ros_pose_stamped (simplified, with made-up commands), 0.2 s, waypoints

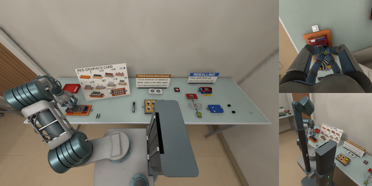R 510 -320 61, 0 0 -100, -84 -54 0, 10, tips 0 -15 157, 14 0 157, 0 14 157, -14 0 157. Base. Head -90 52. Camera -60 88 746, 0 -62 -79, -100 0 0
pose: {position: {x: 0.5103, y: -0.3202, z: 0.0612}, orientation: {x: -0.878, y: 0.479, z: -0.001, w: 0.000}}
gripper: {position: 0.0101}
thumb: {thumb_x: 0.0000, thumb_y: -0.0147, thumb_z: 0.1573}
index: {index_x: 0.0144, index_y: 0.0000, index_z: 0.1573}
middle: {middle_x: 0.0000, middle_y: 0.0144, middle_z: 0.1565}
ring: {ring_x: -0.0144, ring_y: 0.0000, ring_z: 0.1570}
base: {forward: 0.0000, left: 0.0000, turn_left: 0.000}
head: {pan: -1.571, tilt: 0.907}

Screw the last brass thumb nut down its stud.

pose: {position: {x: 0.5093, y: -0.3202, z: 0.0611}, orientation: {x: -0.721, y: 0.693, z: -0.001, w: 0.000}}
gripper: {position: 0.0000}
thumb: {thumb_x: 0.0000, thumb_y: -0.0106, thumb_z: 0.1554}
index: {index_x: 0.0075, index_y: 0.0000, index_z: 0.1541}
middle: {middle_x: 0.0000, middle_y: 0.0082, middle_z: 0.1535}
ring: {ring_x: -0.0071, ring_y: 0.0000, ring_z: 0.1534}
base: {forward: 0.0001, left: 0.0000, turn_left: 0.000}
